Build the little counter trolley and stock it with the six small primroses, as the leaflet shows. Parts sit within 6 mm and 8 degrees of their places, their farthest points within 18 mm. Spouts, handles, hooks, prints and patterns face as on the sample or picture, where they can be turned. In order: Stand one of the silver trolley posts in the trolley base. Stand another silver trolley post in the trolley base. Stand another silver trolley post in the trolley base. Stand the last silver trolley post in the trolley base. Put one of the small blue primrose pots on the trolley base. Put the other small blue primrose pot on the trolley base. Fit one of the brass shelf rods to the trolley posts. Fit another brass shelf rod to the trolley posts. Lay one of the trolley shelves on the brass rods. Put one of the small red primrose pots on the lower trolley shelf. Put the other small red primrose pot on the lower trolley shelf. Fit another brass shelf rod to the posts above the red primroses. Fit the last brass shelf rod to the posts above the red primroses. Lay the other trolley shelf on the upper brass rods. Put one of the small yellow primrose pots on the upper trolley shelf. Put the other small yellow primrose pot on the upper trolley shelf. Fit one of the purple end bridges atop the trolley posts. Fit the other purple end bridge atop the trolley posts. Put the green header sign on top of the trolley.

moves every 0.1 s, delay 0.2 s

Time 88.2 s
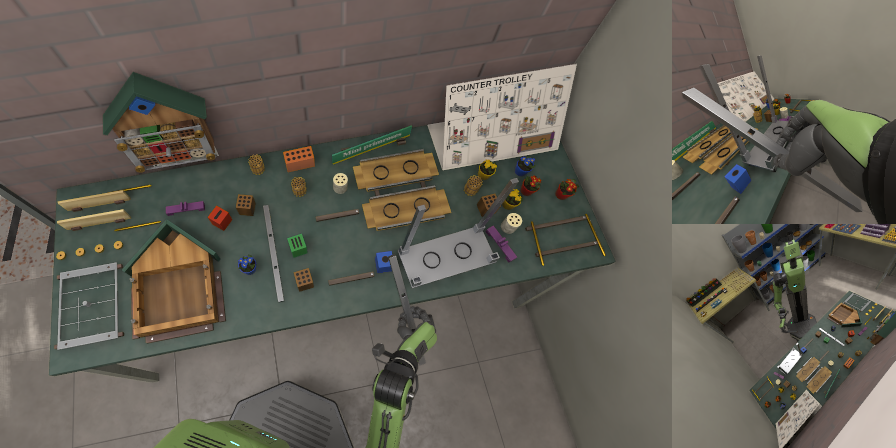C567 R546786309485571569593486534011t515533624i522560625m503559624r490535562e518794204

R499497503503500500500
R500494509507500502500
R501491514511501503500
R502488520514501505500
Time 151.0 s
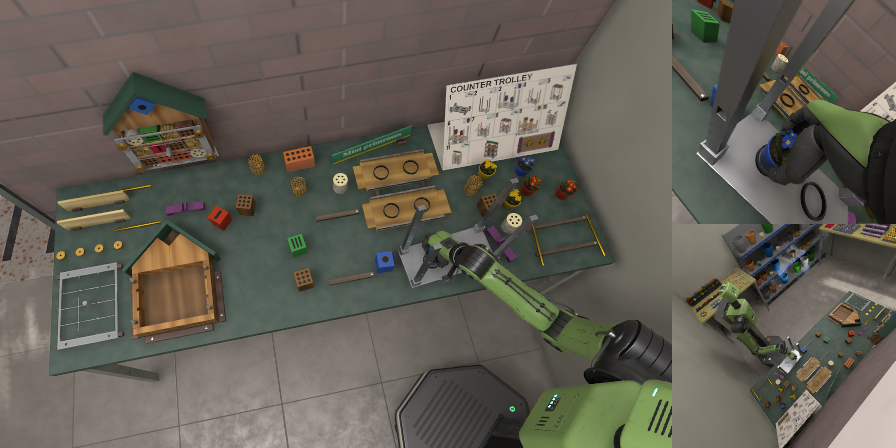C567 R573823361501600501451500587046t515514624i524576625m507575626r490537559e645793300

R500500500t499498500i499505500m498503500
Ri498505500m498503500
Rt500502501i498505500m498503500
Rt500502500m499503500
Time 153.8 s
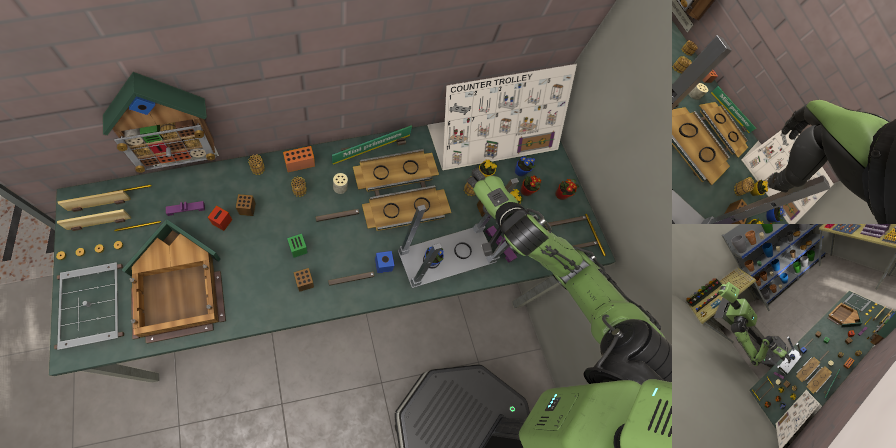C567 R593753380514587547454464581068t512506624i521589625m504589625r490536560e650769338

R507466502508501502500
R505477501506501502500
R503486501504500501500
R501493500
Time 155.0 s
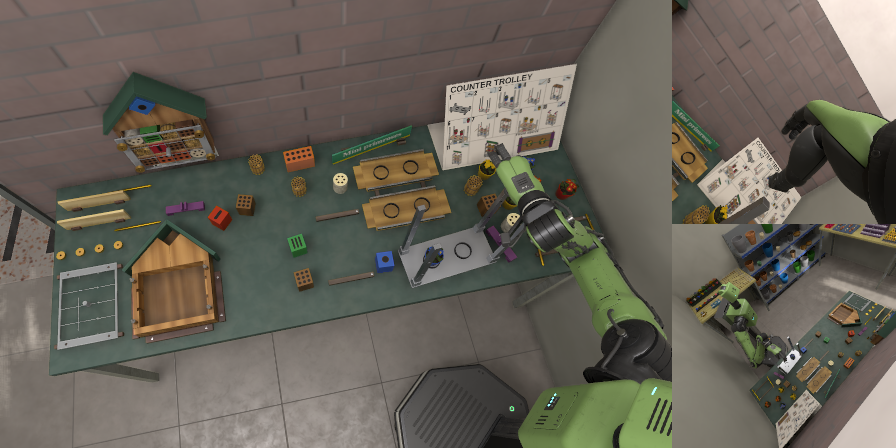C567 R599733384514578560459449575068t512506624i521589625m504589625r490536560e650762345

B540498437
R501501502500500500500 B544497432
B546497429
B545497430
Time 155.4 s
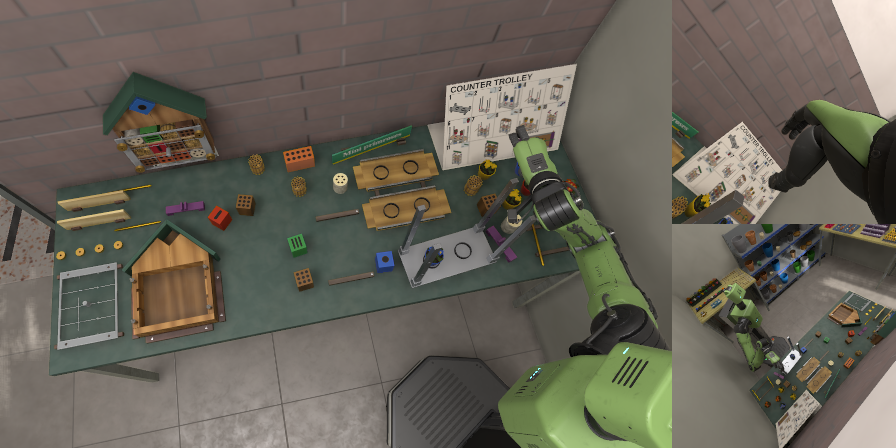C567 R614733398524578557473449582068t512506624i521589625m504589625r490536560e659761350

B541497437
B535498446
R501499498 B527499459
B517499474
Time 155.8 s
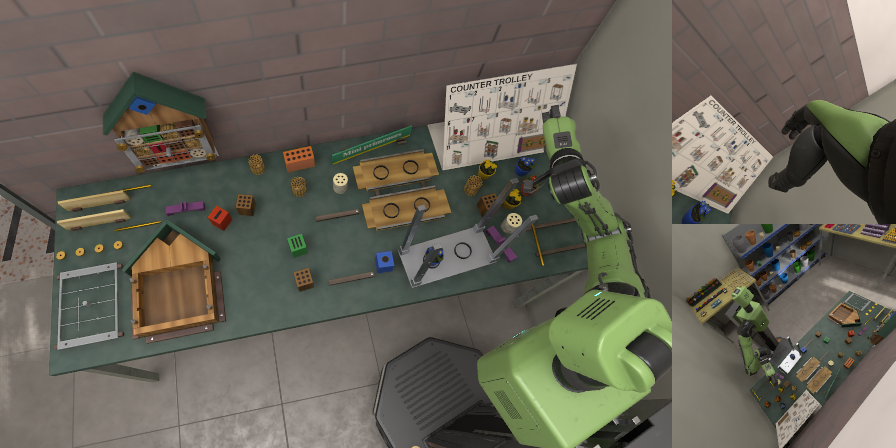C567 R634733410535578551489449585068t512506624i521589625m504589625r490536560e668761353

R500499498 B507499488
R499499498 B501500496
B499500496
B500500495
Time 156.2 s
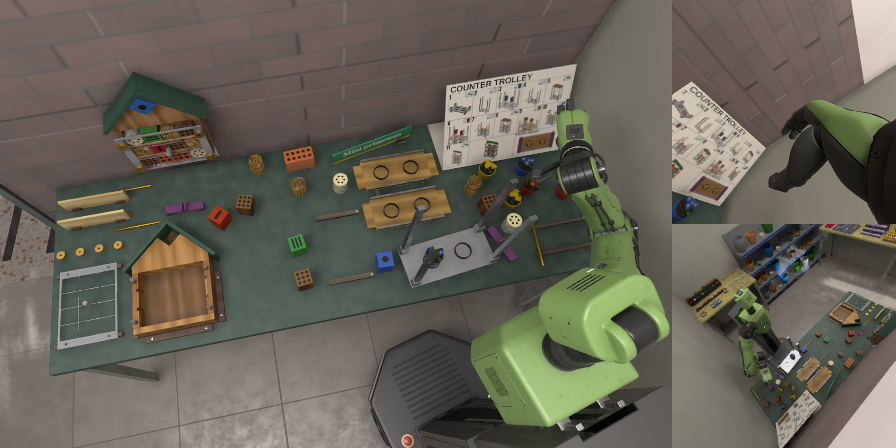C567 R639733412537579549493449586068t512506624i521589625m504589625r490536560e671762354

hold
R500500501
hold
hold
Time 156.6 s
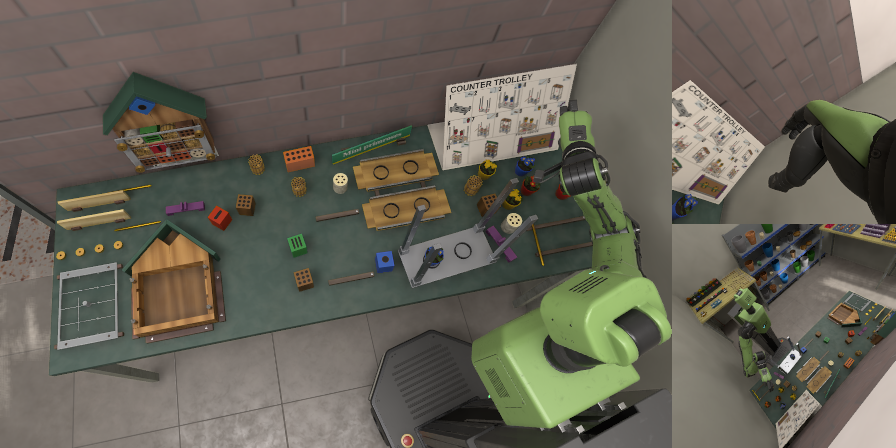C567 R640733412538579549494449586068t512506624i521589625m504589625r490536560e671762354

hold
hold
R501502503499501501500t503498500i502500500m502500500r500502503
R502504506498503502500r500504506
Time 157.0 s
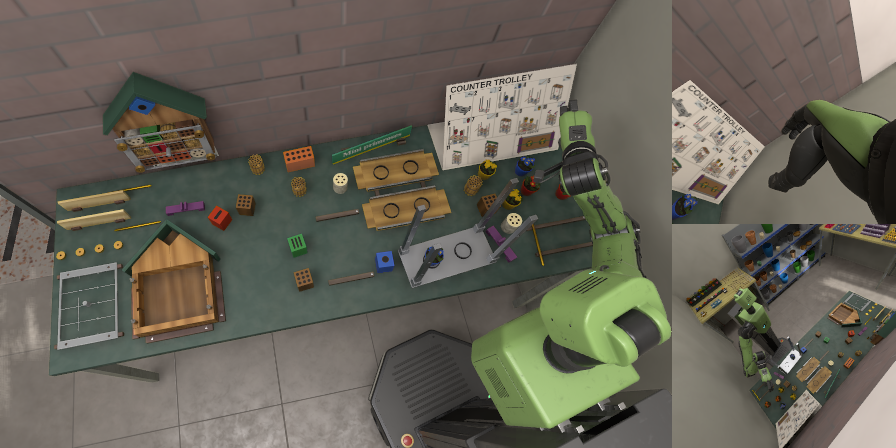C567 R640733411538578549494449586068t512506624i521589625m504589625r490536560e671761354

R505510512497505505500i502500500
R507516519495507507500
R510523526493509508500
R511529530492510509500
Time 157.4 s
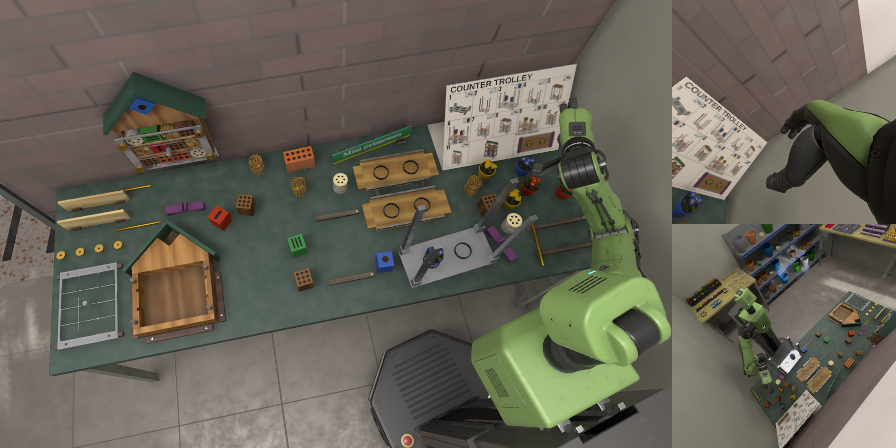C567 R642737416536583543503453588070t515505624i524589625m506589625r490540566e671762354

R512533530493511510500
R513535528493511510500
R513538526493511509500
R512541526493510509500
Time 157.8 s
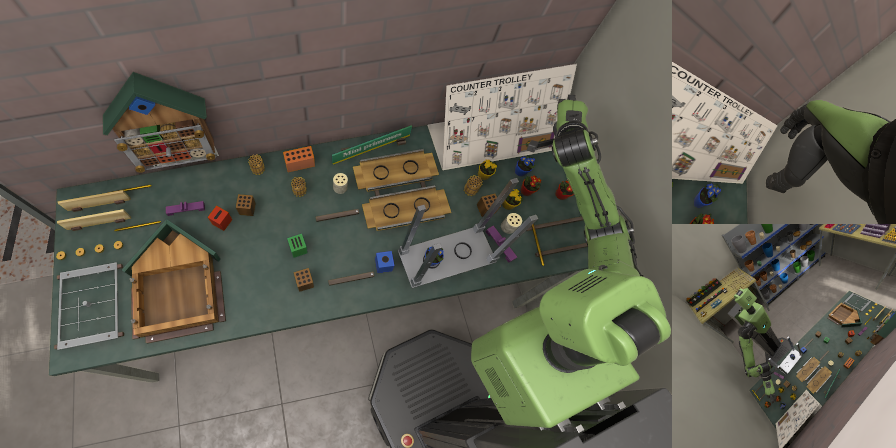C567 R647752428529592527524465591070t515504624i524589625m506589625r490540566e668764354

R512544524494510508500
R512545521495510508500
R512547517495509507500
R511548515495508506500
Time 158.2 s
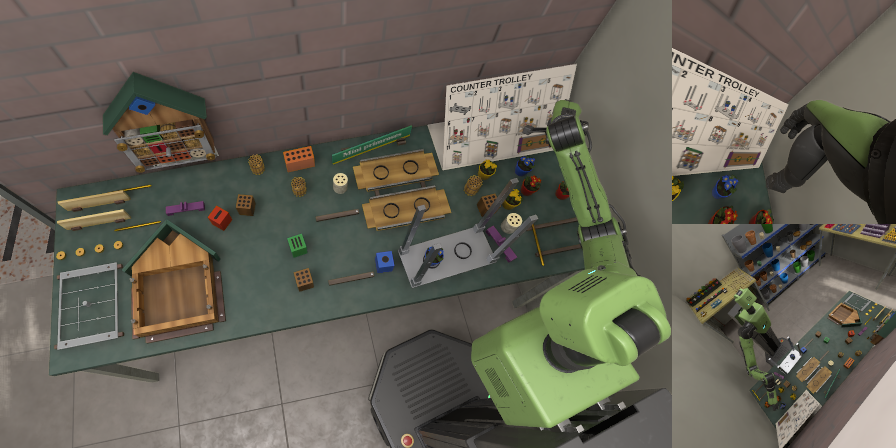C567 R652768437521596516539477589070t515504624i524589625m506589625r490540566e666766354

R509549512495507506500
R508550510496507506500
R507549507497506505500
R506546504497505505500
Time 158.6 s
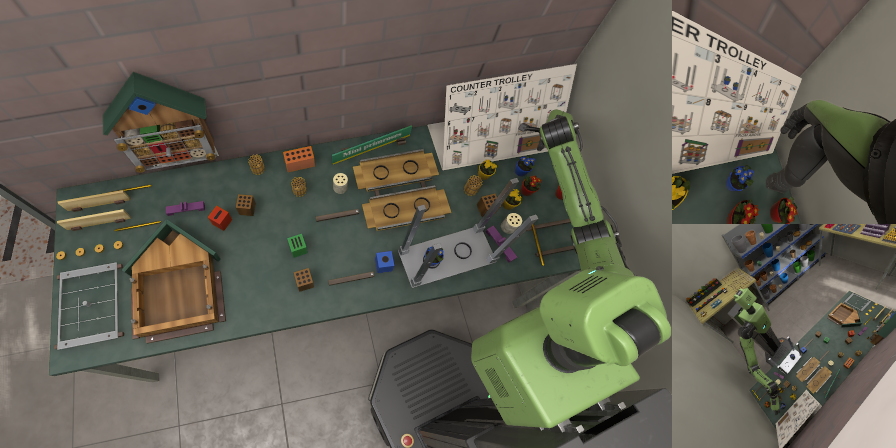C567 R656792443512599505553489584070t515504624i524589625m506589625r490540566e662769353

R504539502498504504500
R502531501499502503500
R501520500499501502500
R501513499
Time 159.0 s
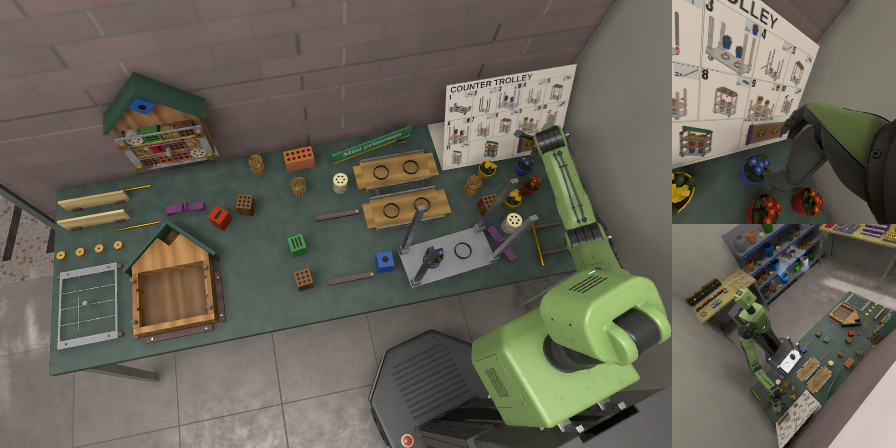C567 R658809444506600501558496581070t515504624i524589625m506589625r490540566e659772351

hold
hold
hold
R500500500
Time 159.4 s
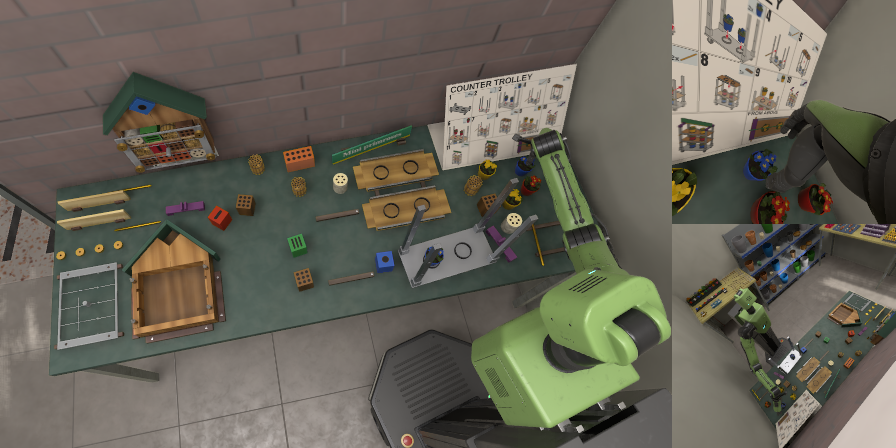C567 R658813444505600501558497581070t515504624i524589625m506589625r490540566e659772351

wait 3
R499505500
R499512500500500501500
R500523500499500502500
R500531501499499502500
R500531501500499502500
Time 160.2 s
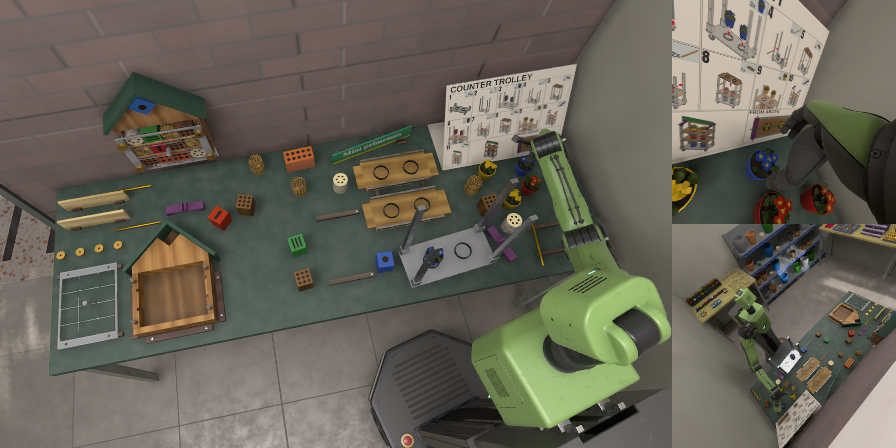C567 R658816444504600500558498581070t515504624i524589625m506589625r490540566e657773351

R500526500500499502500
R500520499500499501500
R500516500501498501500
R501513500
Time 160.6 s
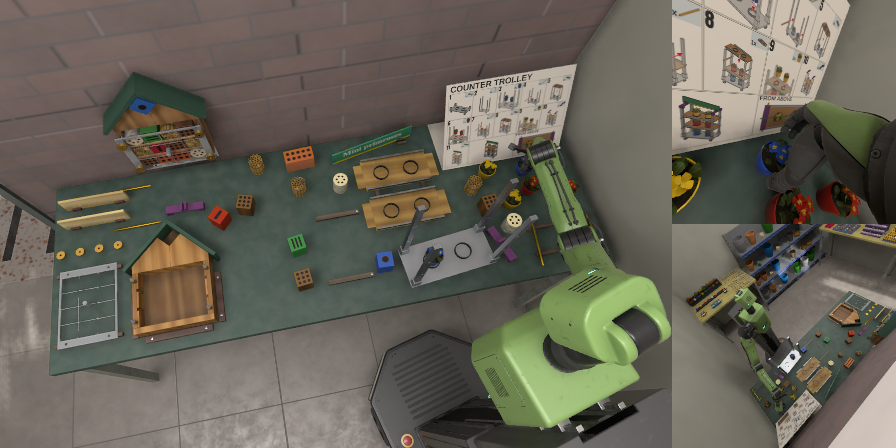C567 R658829444501600499557500582070t515504624i524589625m506589625r490540566e655774350

R501510499
R500505500
R499502500500500500500
hold
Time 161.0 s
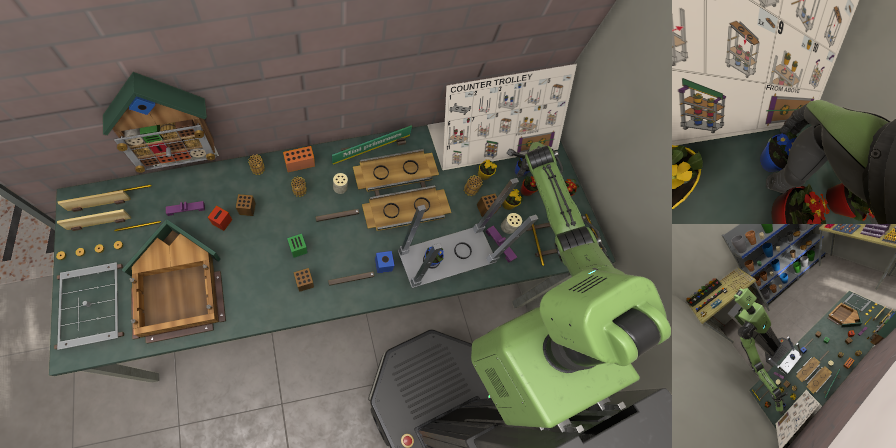C567 R658834444500600500556500583070t515504624i524589625m506589625r490540566e654775350

hold
Rt500505500i500496500m500496500
Rt500506500i500495500m500495500
Ri500495500m500495500
Rt500505500i500495500m500495500
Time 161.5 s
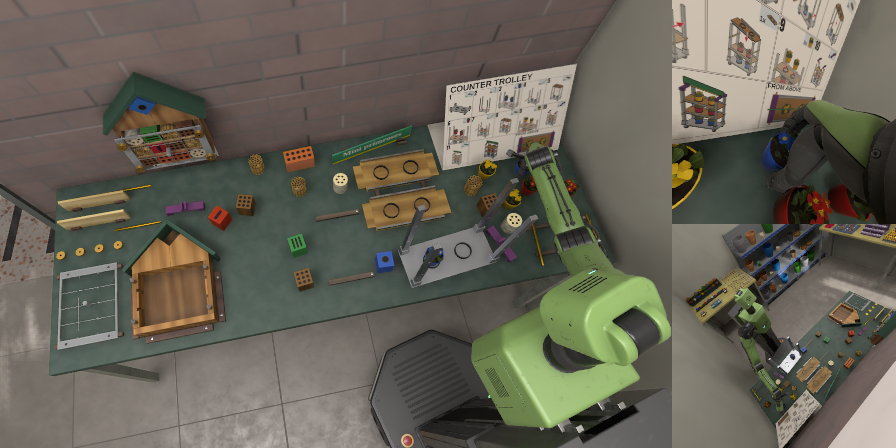C567 R658834444500600500556500583065t515507624i524587625m506587625r490540566e654775350

Rt500505500i500495500m500495500
Ri500495500m500495500
Rt500504500i500495500m500495500
Rt500504500i500495500m500495500
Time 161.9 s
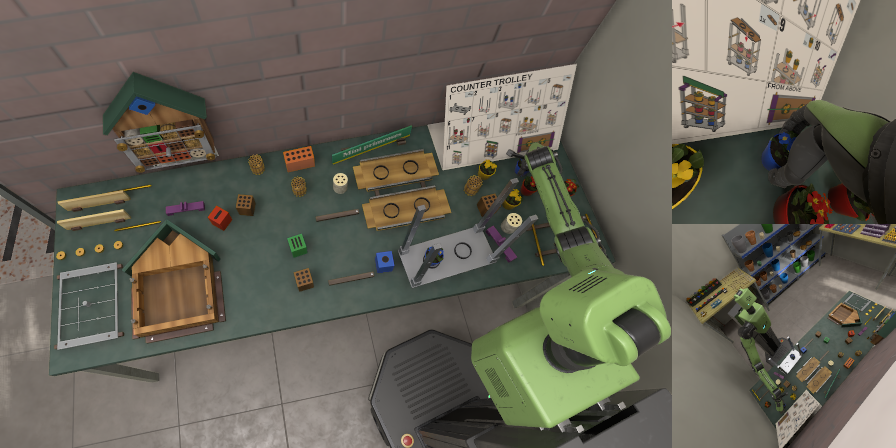C567 R658834444500600500556500583051t515514624i524580625m506580625r490540566e654775350

Rt500504500i500495500m500495500
Rt500501500i500499500m500499500
Rt500505500i500499500m500498499r500500499
Rt501510499i500497500m500497499r500500497
Rt501511499m500496499
Rt501511499i499494499m500494499r500500497
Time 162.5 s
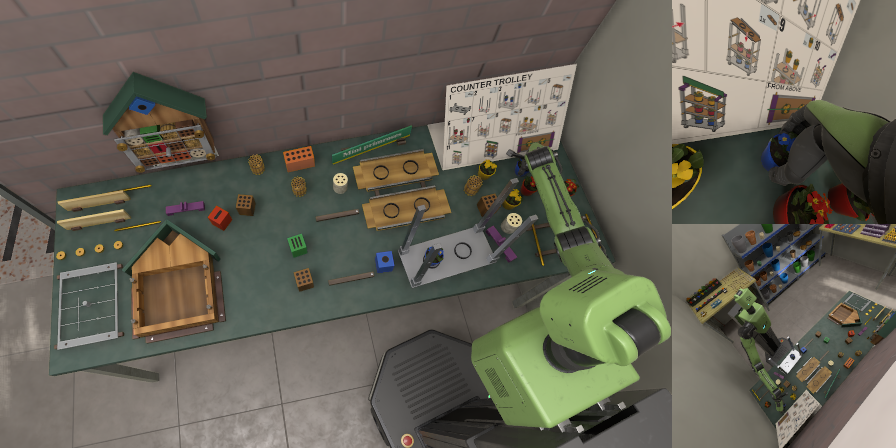C567 R658834444500600500556500583046t515516624i524577626m506576625r490540565e654775350

Ri499493499m500493499r500500497
Rr500500497
Rr500500497
Rt500511498r500498499
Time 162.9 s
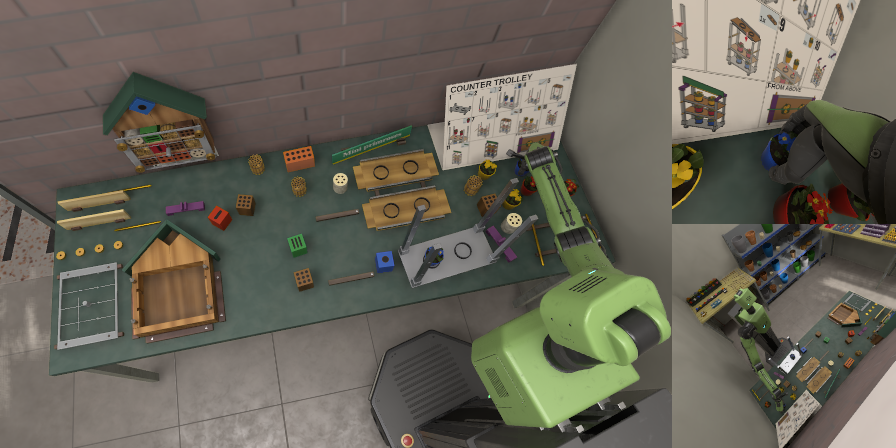C567 R658834444500600500556500583044t515516625i524576626m506576626r490540561e654775350

Ri499495499m500495498r500498499
hold
Rr500499500
Rr500499501
hold
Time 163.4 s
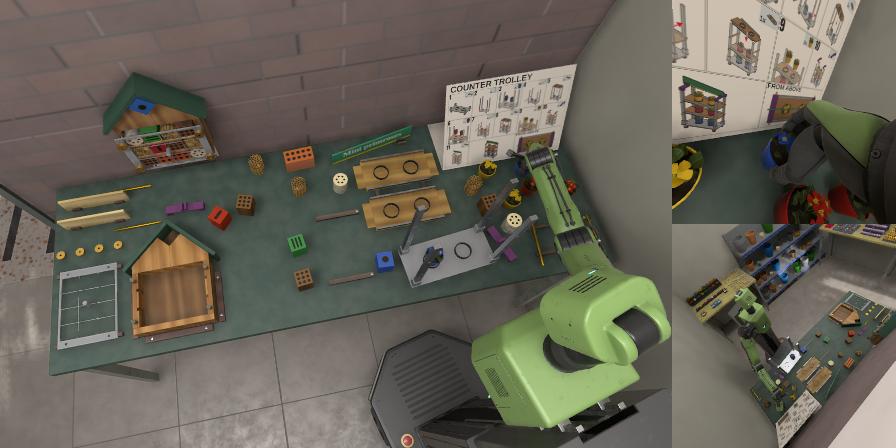C567 R658834444500600500556500583044t515516624i523576625m506576625r490539559e654775350

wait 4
R500495500
R500490500500501499500
R500484500
R500480500500501499500
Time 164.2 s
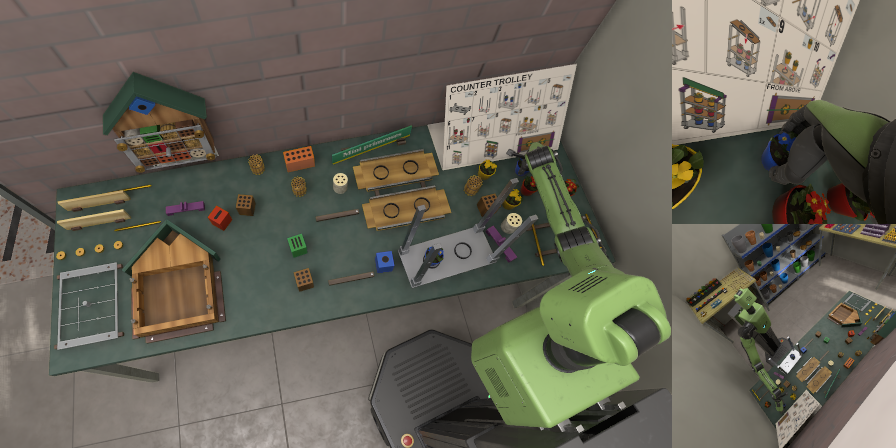C567 R658832444500600500556500583044t515516624i523576625m506576625r490538560e655775350

R500474500500502498500
R500470500500502498500
R499470500500501498500
R499473500500501498500
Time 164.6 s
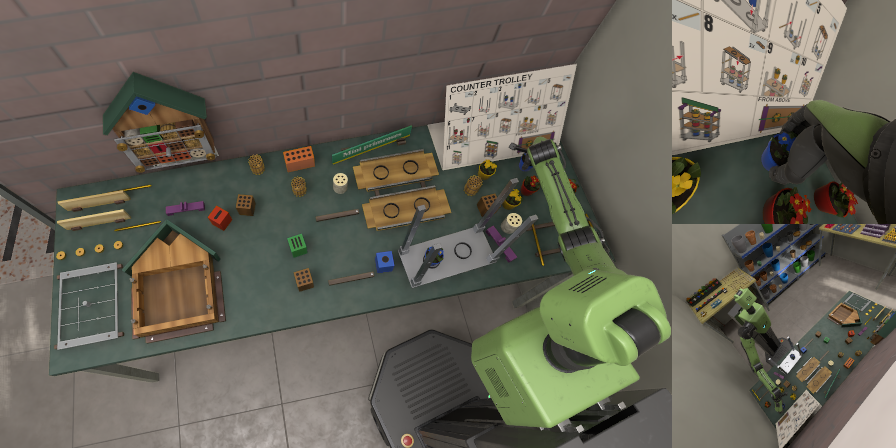C567 R659822444502600500558499581044t515516624i523576625m506576625r490538560e657773350

R499480500
R500488500
R500495500
hold
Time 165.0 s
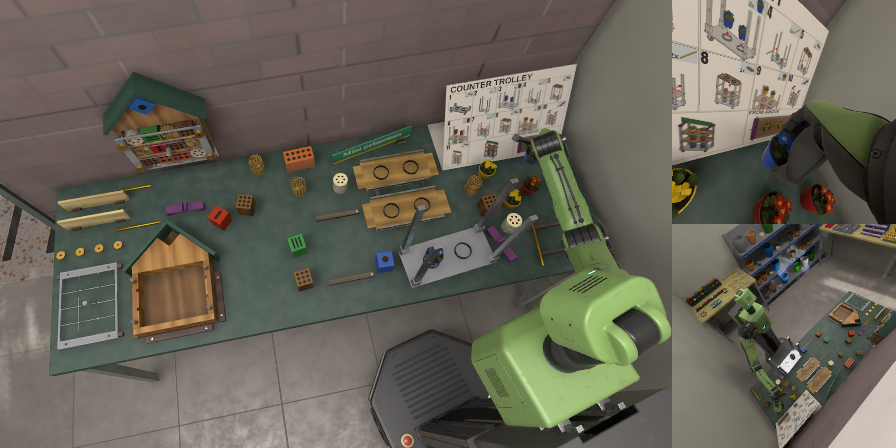C567 R658813444504600500559497581044t515516624i523576625m506576625r490538560e658772351

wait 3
R499495501501500500500
R499489504
R499480508502501500500
R499472510502501500500
